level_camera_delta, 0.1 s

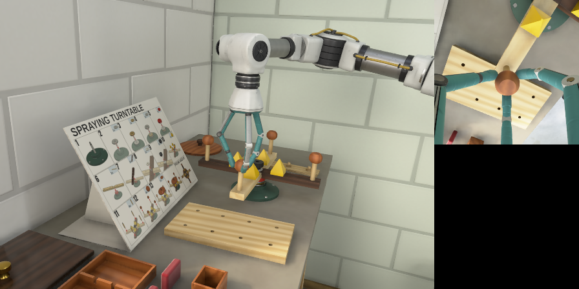R 80 327 859, 0 100 0, 93 0 -38, 32, tips 0 -21 199, 20 12 199, -20 12 200. Base. Camera 1270, 2 30 95, 100 -5 0

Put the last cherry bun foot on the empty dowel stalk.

R500500500500500500502t500498500i501501500m499501500 B500500500
